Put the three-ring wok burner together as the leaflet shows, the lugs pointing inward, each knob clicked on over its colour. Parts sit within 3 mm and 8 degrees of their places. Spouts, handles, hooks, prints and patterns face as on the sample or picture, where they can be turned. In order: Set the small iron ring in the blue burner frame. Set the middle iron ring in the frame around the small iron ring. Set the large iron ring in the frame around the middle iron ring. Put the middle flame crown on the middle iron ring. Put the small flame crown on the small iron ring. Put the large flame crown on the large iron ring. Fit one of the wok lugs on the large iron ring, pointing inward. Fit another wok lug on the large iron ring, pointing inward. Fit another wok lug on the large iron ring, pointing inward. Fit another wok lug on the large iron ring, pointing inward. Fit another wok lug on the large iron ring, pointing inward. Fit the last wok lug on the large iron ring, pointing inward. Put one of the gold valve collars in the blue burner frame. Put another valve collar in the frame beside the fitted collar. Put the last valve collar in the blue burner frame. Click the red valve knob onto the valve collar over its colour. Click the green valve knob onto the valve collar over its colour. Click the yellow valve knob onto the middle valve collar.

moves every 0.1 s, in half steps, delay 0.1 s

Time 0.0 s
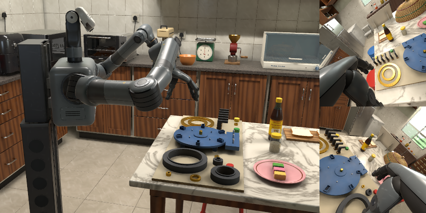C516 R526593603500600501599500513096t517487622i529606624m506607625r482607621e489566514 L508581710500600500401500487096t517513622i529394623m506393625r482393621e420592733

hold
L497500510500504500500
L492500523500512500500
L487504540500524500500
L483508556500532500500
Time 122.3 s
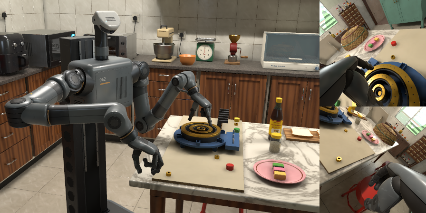C516 R489636516498600500600502506030t517523623i526570625m506570624r487540566e379590533 L554633640498600494417501555071t517513622i529394624m506456575r487460567e484653681

Le479494447
Le480492449
hold
L499500502500500500500
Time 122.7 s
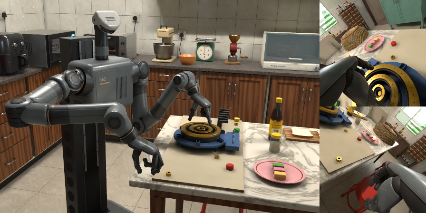C516 R489636516498600500600502506030t517523623i526570625m506570624r487540566e379590533 L554632640498600493417502555071t517513622i529394624m506456575r487460567e480651671

hold
L500500500
hold
Lt500498501i500502501
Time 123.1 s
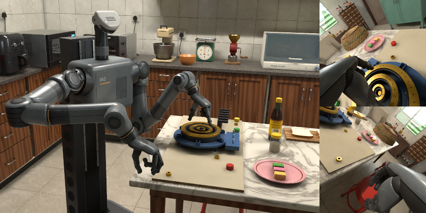C516 R489636516498600500600502506030t517523623i526570625m506570624r487540566e379590533 L554633640497600493417502555071t517513622i529394624m506456575r487460567e480651670

L503496503500506500500t500495501i499507501e515500506
L508490508500516500500i499510501e534502521
L515482514500528500500t500493501i500504500e556500538
L522474520500540500500i500501499e580494575
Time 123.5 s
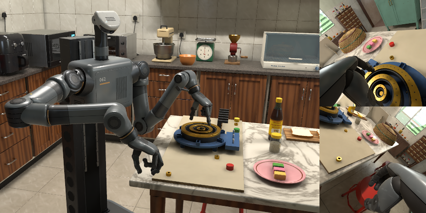C516 R489636516498600500600502506030t517523623i526570625m506570624r487540566e379590533 L555631641497600494422501562061t517508623i528404626m506456575r487460567e483651672

L524468525500550500500t500496501i500499500e594482608
L525464529500554500500t500490501i500508501m500500498r500500499e591470609
L525466531500556500500t500498500i500502500m500500499r500499500e580462589
L525470529499556498500t500492501i500508501m500500498r500500499e566456578
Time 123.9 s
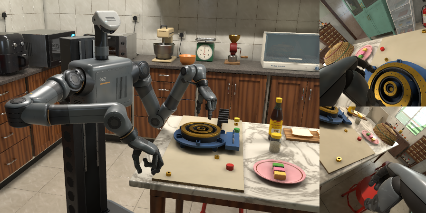C516 R489636517498600500600502506030t517523623i526570625m506570624r487540566e379590533 L560624647496600497450501586051t517500624i528407626m506456574r487460566e501648691

L526480526499558498500t499505499i500497499m500500501r500500501e554452576
L528492526498558499500e545446580
L528504528500556500500t500505499e535442580
L526514528500556500500e528440574
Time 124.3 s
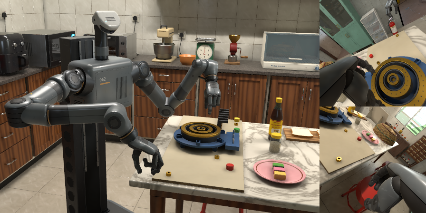C516 R489636516498600500600502506030t517523623i526570625m506570624r487540566e379590533 L566621653496600499491501600054t516502624i528406625m506456575r487460567e514637709

L526520528498556499500i500499500e526436567
L526522528498556499500e528432559
L526524528499556498500e529426547
L526524528499558498500e532422535
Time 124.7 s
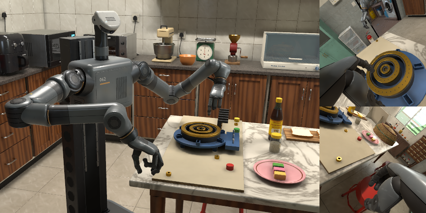C516 R489636516498600500600502506030t517523623i526570625m506570624r487540566e379590533 L571625659496600500533501595056t517503624i528404625m506456575r487460567e520623723

L526522528498558499500e533420525
L526522526498556499500e534422513
L526522526499556498500e533428500
L526522528499556498500e534434490
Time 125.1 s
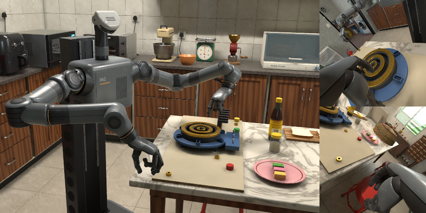C516 R489636516498600500600502506030t517523623i526570625m506570624r487540566e379590533 L577630665497600500569502572056t517503624i528404625m506456575r487460567e528606729

L527522530499556498500e531444483
L527522530499556498500e528452479
L528522528501556498500e529462470
L526522528501556498500e527464470
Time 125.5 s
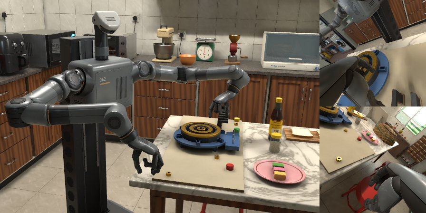C516 R489636516498600500600502506030t517523623i526570625m506570624r487540566e379590533 L583635671499600500592501538056t517503624i528404625m506456575r487460567e534594725

L524520525498554499500e524460471
L521518524498548499500e518456478
L516514517499536498500e513470483
L511510513501524498500e507482489
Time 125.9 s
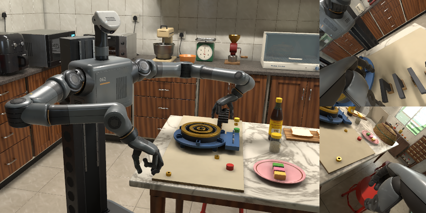C516 R489636516498600500600502506030t517523623i526570625m506570624r487540566e379590533 L588639677499600499600501502056t517503624i528404625m506456575r487460567e539585719

L504506507500512500500e503490495
R502500501 L501502502500504500500
R500498500 L501500498
hold
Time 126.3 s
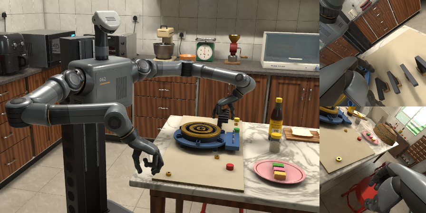C516 R489636516498600500600502506030t517523623i526570625m506570624r487540566e379590533 L589640678499600499600501493056t517503624i528404625m506456575r487460567e540583718

hold
hold
L500488500e499486502
L500478500e499480502
Le499486502
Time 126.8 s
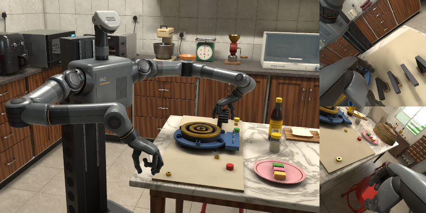C516 R489636516498600500600502506030t517523623i526570625m506570624r487540566e379590533 L589640678499600499600501494056t517503624i528404625m506456575r487460567e541582718

L498498499
L500512500e503494497
L500520500e503492497
Le500500500
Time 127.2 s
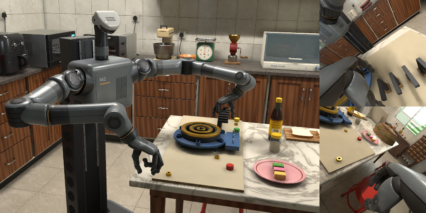C516 R489636516498600500600502506030t517523623i526570625m506570624r487540566e379590533 L589639678499600499600500494056t517503624i528404625m506456575r487460567e541580718

L499504502
hold
hold
L499512498500502500500t500497500i500503500
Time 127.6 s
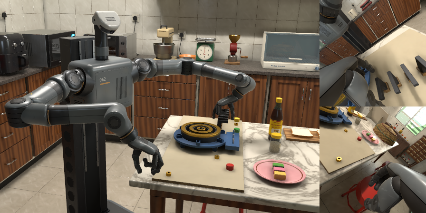C516 R489636516498600500600502506030t517523623i526570625m506570624r487540566e379590533 L589640678499600499600500494056t517503624i528404625m506456575r487460567e541580718

L499522498t500491500i499508500
L499526498502502499500t500488500i499512500
L500522500t500488500i499512500
L500514500t500489500i499512500
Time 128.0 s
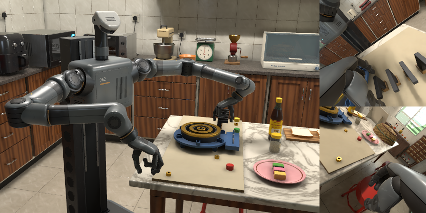C516 R489636516498600500600502506030t517523623i526570625m506570624r487540566e379590533 L589644677500600500600500493044t517495624i527412625m506456575r487460567e541581717

Lt500489500i499511500
Lt500496500i500505500r500500499
Lt502482498i499519497m500500497r500500497
Lt503468493i497532491
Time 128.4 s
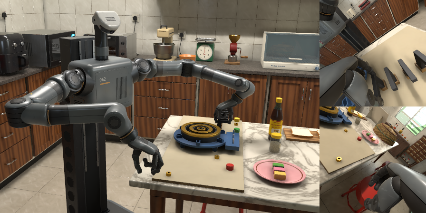C516 R489636516498600500600502506030t517523623i526570625m506570624r487540566e379590533 L589646677500600500600500492033t516488624i527420625m506456575r487460567e541582717

Lt504464491i497535489m500500497r500500497
Lt505461489i497538487m500500497r500500497
Lm500500497r500500497
Lm500500497r500500497
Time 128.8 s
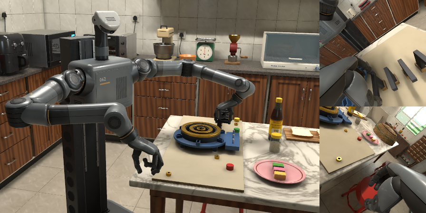C516 R489636516498600500600502506030t517523623i526570625m506570624r487540566e379590533 L589646677500600500600500492030t514486624i526421625m506456571r487460563e541582717

Lt508462489m500500497r500500497
hold
Lt509464490i497537488m500500497r500499497
hold
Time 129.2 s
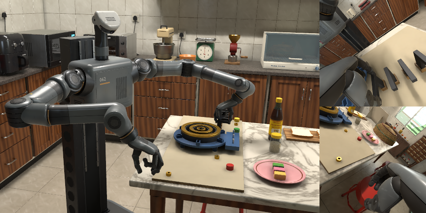C516 R489636516498600500600502506030t517523623i526570625m506570624r487540566e379590533 L589646677500600500600500492030t513485623i526421625m506456568r487460559e541582717

Lt509465491i497535489m500500497
L500498500t508466491m500499498r500499499
L500484500m500499498
L498464499r500499499
